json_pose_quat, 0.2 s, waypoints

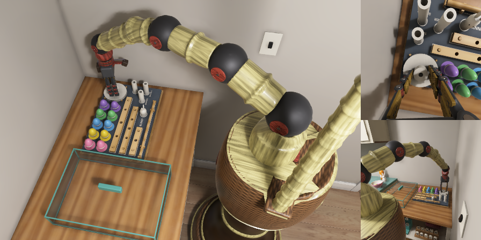R 786 -213 64, -3 1 -100, -44 90 2, 47. Base. Camera 147 593 1236, 19 -53 -83, -93 -35 1
{"arm": {"position": [0.786, -0.213, 0.064], "rotation": [0.012, 0.226, -0.974, -0.006], "gripper": 0.047}, "base": [0.000, 0.000, 0.000]}

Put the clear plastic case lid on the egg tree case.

{"arm": {"position": [0.786, -0.213, 0.079]}}
